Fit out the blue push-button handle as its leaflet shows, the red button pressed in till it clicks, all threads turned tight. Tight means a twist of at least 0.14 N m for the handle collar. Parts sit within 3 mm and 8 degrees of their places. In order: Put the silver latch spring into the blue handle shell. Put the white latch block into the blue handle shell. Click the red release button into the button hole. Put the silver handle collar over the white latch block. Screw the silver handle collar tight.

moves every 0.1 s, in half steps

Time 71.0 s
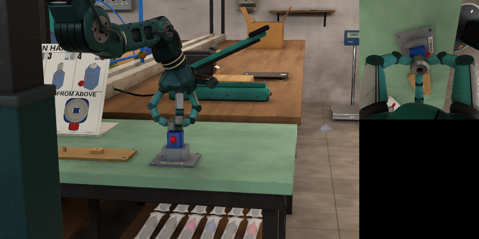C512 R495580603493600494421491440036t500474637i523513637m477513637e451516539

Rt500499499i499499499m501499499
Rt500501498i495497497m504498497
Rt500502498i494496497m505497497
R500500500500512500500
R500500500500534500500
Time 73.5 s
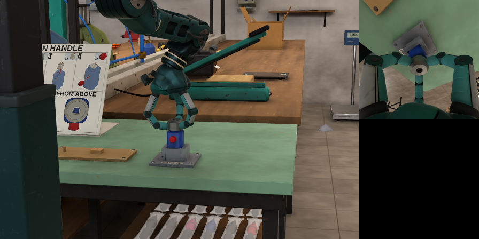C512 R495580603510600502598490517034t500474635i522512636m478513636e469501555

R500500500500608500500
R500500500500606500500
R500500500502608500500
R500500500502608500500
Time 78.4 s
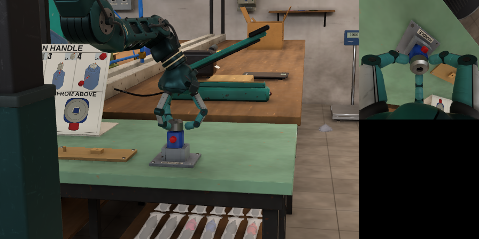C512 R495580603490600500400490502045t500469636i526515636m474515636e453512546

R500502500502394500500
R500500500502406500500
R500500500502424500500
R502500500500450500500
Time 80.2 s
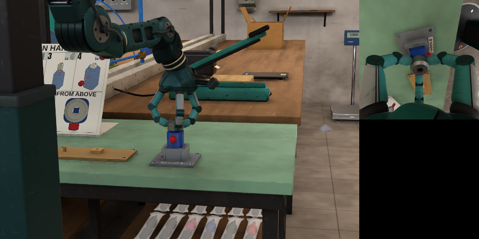C512 R495580603492600494421490440035t500475636i523513636m478513636e452515539

Rm508495496
R500500498500512500500
R500500498500534500500i493496496
R498500500500560500500
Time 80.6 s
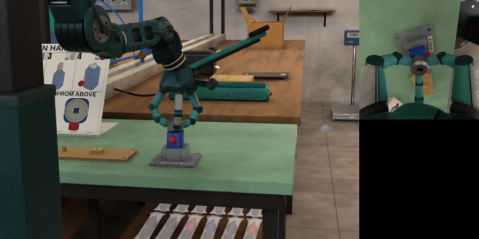C512 R495580603492600495415490448034t500475635i522513636m478513636e451515539

R498500500500584500500
R500500500500600500500
R500500500500606500500
R498500500498608500500
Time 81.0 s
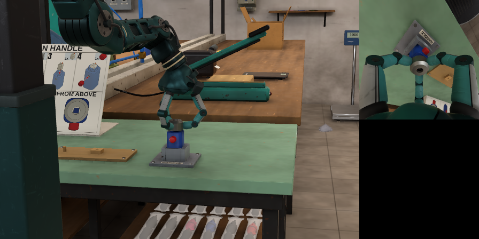C512 R495580603490600502401490510034t500475635i522513636m478513636e453512545

R498500502498608500500
R498500502500608500500
R500500502500608500500
R500500502500608502500
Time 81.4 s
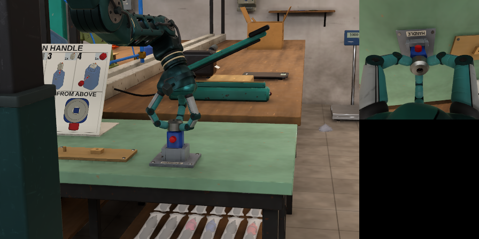C512 R495580603494600508436490576034t500475635i522513635m478513636e457506555

R500500502500608502500
R500500502500608502500
R500500502500608502500
R500500502500608502500
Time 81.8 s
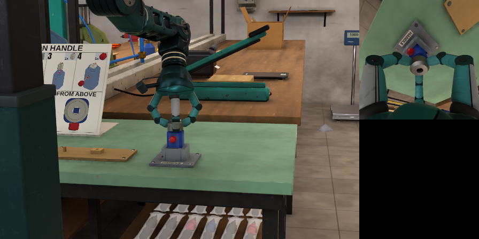C512 R495580603501600510506490599034t500475635i522513635m478513636e464498562

R500500502500608502500
R500500502502608502500
R500500502502608500500
R500500502500608500500
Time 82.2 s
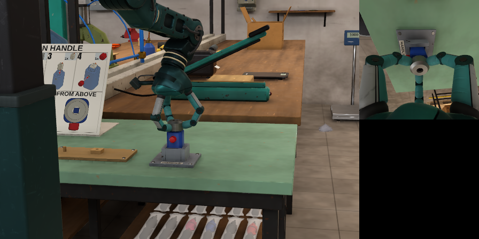C512 R495580603508599507573490567034t500475635i522513635m478513636e469496561

R500500502500608502500
R502500502502608502500
R502500502502608500500
R500500500502606500500
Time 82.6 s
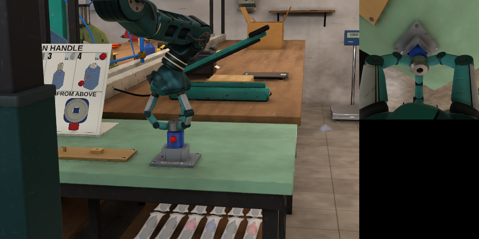C512 R495580603510600500599490498034t500475635i522513636m478513636e468502553

R500500500500608500500i493495496
R500500500500608500500i493495496
R500500500500608500500i493495496
R500500500502608500500i493495496
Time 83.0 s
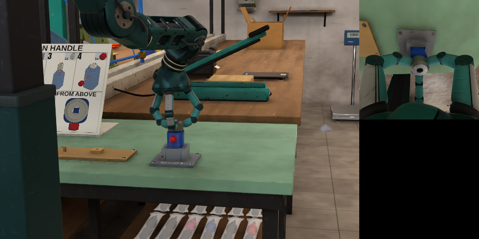C512 R495580603507600493570490430034t500475635i522513636m478513636e462510544

R500500500502608500500i493495496
R500500498500606500500i493495496
R500500498500606500500i493494496
R500500500500594498500i494494496
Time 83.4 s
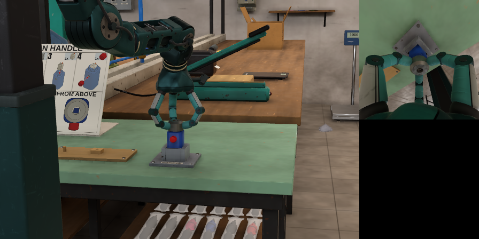C512 R495580603499600490503490401034t500475635i522513636m478513636e456515538

R498500500502576498500i494494496
R498500500502552500500t500502499i497497498m504498498
Rt500499500i499500500m501500500
R500500500500506500500i501500500m499500500
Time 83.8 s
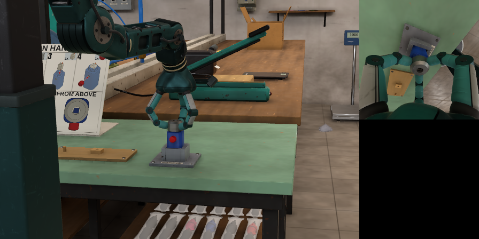C512 R495581603496600492464491407035t500475635i523513636m478513636e453516537

Rt500498500i501501500m499501500
Rt500498500i502501500m498501500
R500500500t500497500i502501500m498501500
Rt500497500i503501500m497502500
hold
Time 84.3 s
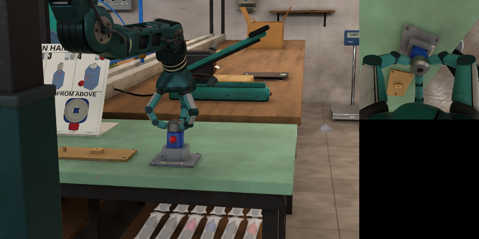C512 R495581603497600492464491407042t500471635i525515636m475515636e453516537

Rt500498501
hold
R500500500500488500500
R500500500500466500500
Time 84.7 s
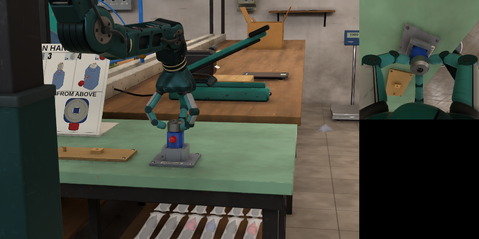C512 R495581603497600491470491405045t500469636i527515636m473515636e453516537

R500500498498440500500
R500500498498416500500
R500500500500400500500
R502500502502394500500
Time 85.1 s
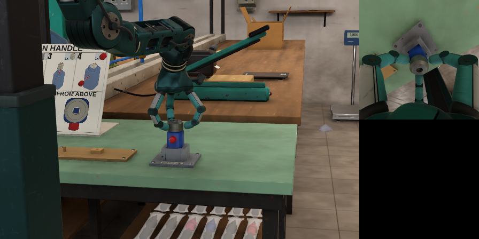C512 R495581602503600491529490405045t500469636i527515636m473515636e457514539

R500500502500392500500
R502500502500392500500
R500500502500392500500
R500500500500392500500
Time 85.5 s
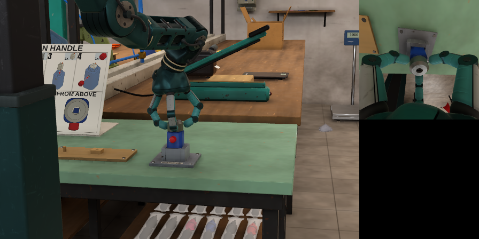C512 R495581603509599496587490452045t500469636i527515636m473515636e464509546

R500498500500392500500
R500498500498394500500
R500500502498394500500
R500500502498392500500
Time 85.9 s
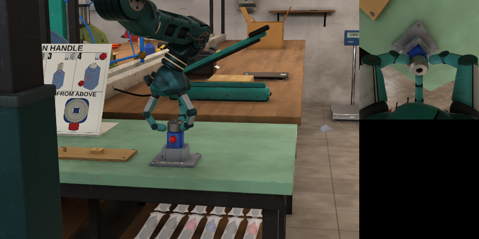C512 R495581603510599503596490525045t500469636i527515636m473515636e469501555

R500498502500392500500
R500498500500392500500
R498500500498392500500
R498500500498392500500
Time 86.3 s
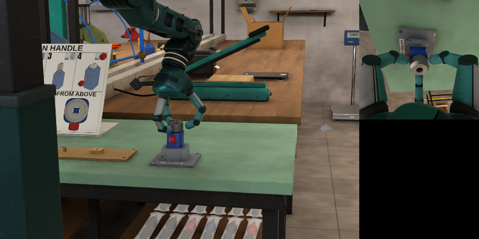C512 R495581603505600509552490585045t500469636i527515636m473515636e469495562

R498498502500394500500
R498500500500394500500
R498500500500392498500
R500500500500392498500
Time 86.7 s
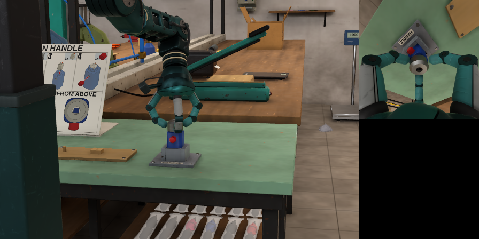C512 R495581603498599510479490597045t500469636i527515636m473515636e463499561

R498500500500392498500
R498500498500392498500
R498500498500392500500
R500500498500392500500
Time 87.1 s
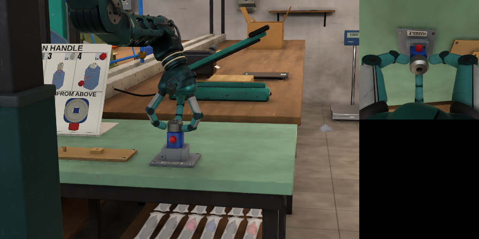C512 R495580603491599506417490556045t500469636i527515636m473515636e456507553

R500500500500394498500
R500502498500394498500
R498500500500394500500
R500500498502394500500
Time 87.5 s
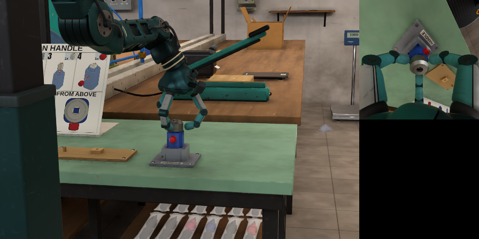C512 R494580603490600498402490484045t500469636i527515636m473515636e452513544

R502500500502404500500
R502500498502424500500
R502500500502450500500
R500500498500476500500
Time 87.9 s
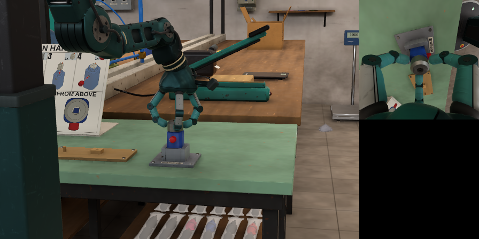C512 R495580603493600495421491440045t500469636i527515636m473515636e451515539

hold
hold
R500502500
hold
R500500500
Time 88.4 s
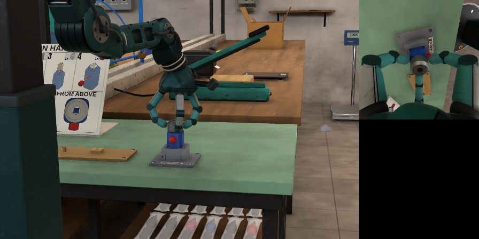C512 R495581603492600494421491439045t500469636i527515636m473515636e451515539

Rt500503500i496498500m504498500
hold
Rt500505500i496498500m504498500
Rt500505500i496498500m504498500
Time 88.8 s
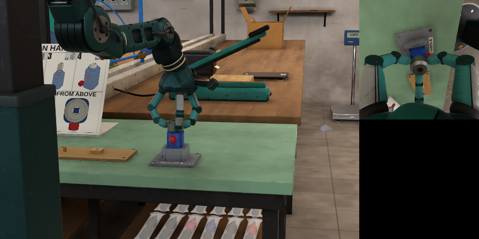C512 R495581603492600494421491440037t500473636i524514636m477513636e451516539

Ri501500500m504498500
Rt500500499i498499499m502499499
Rt500503497i493496496m506496496
Rt500505496i490494494m508495494
R500500500500512500500t500505497i491495495
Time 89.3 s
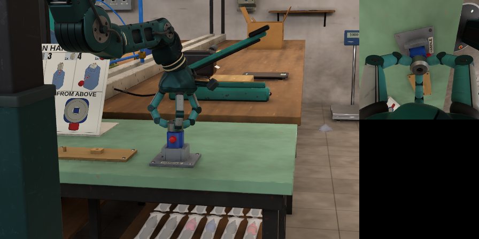C512 R495581603492600494421490439034t500474636i522513636m478513636e451516539

R500500500500534500500m507496496
R500500500500562500500i492496496
R500500500500586500500
R500500500500602500500i492495496m508496496
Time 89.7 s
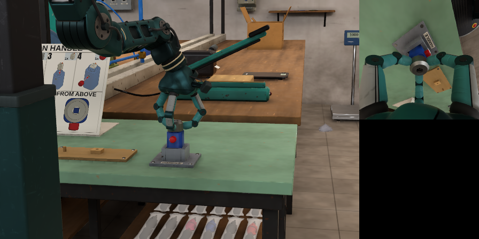C512 R495581603490600499402490483034t500474635i522513635m478512635e452514542

R500500500500608500500t500506497i491494495m509495495
R500500502500610500500t500507497i490494494m510494494
R500500502500608500500i489493494m511494494
R498498502500608502500
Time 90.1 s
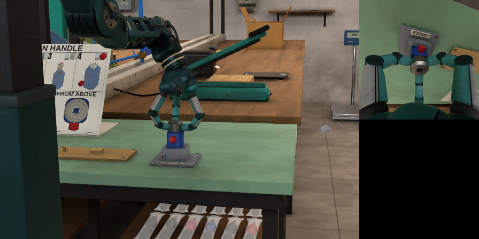C512 R495581603493600506418491556034t500474635i522513635m479512635e455509551

R498498502500610502500
R500500502500610502500
R500500502500608502500
R500500502500608502500
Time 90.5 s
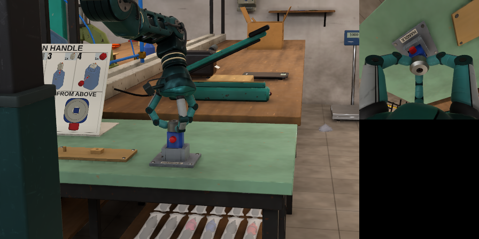C512 R495581603499600510481490598034t500474636i522513636m479512636e461501559

R500500502500610502500
R500500502500610502500
R500500502500610502500
R500500502502608500500
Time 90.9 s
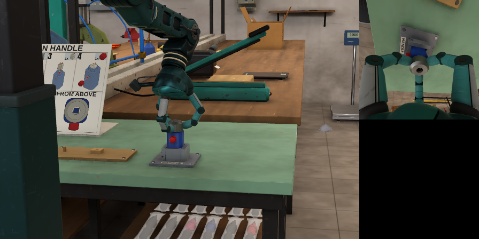C512 R495581603505600508555491583034t500474636i522513636m479512636e468494563

R500500502502608500500
R500500502502608500500
R500500502502610500500
R502500502502610500500
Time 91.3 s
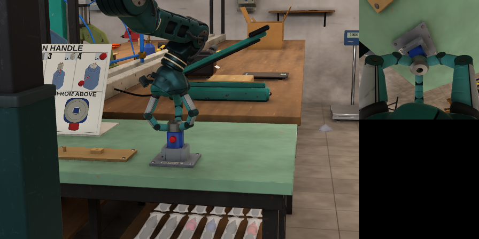C512 R495581603510599502597490522034t500474636i522513636m479512636e469499557

R502500500502610502500
R502500500502610502500
R500500500500608500500
R500500500500606500500
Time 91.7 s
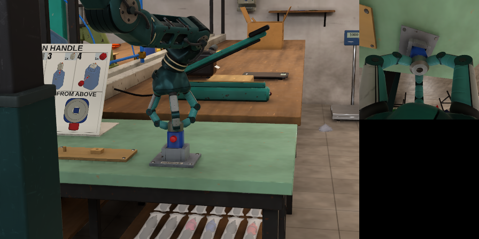C512 R495581603508600495585490448034t500474636i522513636m479512636e465507548

R500500500500602500500i490493493m510494494
R500500500502594500500i490492493
R500500500500578498500i490492493
R500500498500562498500t500507496i490492493
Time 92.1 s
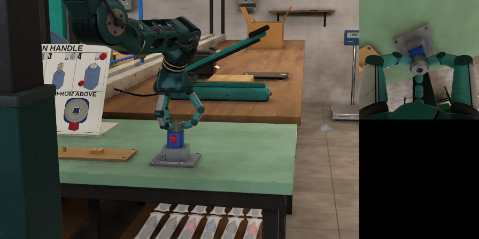C512 R495581603503600491539490408034t500474636i522513636m479512635e460512541

R500500500500548500500t500506497i492493495m508495496
R500500500502542500500t500505497i493494495m507495496
R500500500500540500500t500506497i492493495m508494495
R500500500500540498500i491493494m510493494
